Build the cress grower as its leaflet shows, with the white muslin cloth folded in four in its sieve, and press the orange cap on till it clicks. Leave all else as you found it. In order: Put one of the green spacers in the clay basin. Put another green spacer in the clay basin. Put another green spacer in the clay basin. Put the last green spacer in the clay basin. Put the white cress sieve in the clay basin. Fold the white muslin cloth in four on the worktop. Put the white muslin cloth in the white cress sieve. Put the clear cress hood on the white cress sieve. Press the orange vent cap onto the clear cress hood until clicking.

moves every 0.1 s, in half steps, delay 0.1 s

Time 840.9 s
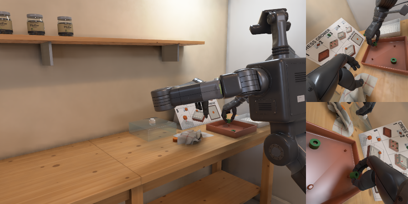C510 R619599628501598520400500507014t515531624i524562626m507557626r490542556l478542551e694493617 L573579588517598507483510402035t515479625i524428626m507428625r490459566l478461559e508540502

R500498500500500500500
hold
hold
hold
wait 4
R506508498
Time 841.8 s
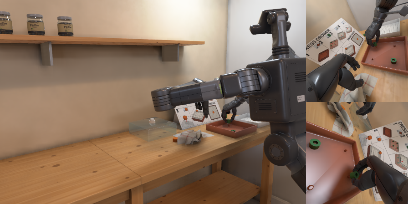C510 R619600628501598520400500507014t515531624i524562626m507557626r490542556l478542551e695494617 L573579588517598507483510402035t515479625i524428626m507428625r490459566l478461559e508540502

R508516496
R506524496
R502524498
R502516498
hold
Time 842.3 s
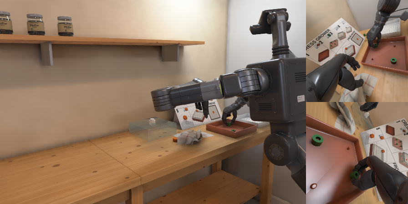C510 R620605628501598520400500507014t515531624i524562626m507557626r490542556l478542551e696499618 L573579588517598507483510402035t515479625i524428626m507428625r490459566l478461559e508540501

hold
hold
hold
Rt501506499i499496499m500496499
R502494498t500501500i500500501m500499500
Rt500499500i500501500m500501500
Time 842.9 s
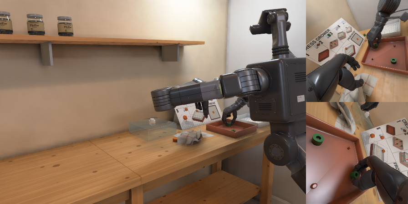C510 R620605628501598520400500507015t515530624i524563626m507558626r490542556l478542551e696499618 L573579588517598507483510402035t515479625i524428626m507428625r490459566l478461559e508540502

R500488498t500498500i500501500m500502500
R500468498t500498500i500502499m500502499
R500444498t500497499i500502499m500502499
R500424498t500492499i500507499m500511499r500500503l501498502
R500412498t500493500i499507500m500512500r500499504l500499503
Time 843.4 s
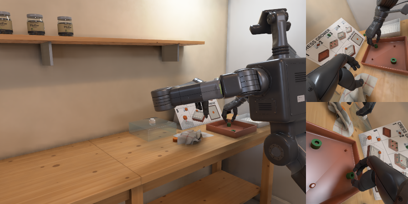C510 R620597628501598520400500507021t515527624i524566626m507561625r490542556l478542551e696493616 L573579588517598507483510402035t515479625i524428626m507428625r490459566l478461559e508540502

R500416498t500496501i499505500r501497504l501498506
R500430498r500499505l500499504e489432460
R500460498e497466478
Rr500501503l500500502
R502498500r500500502
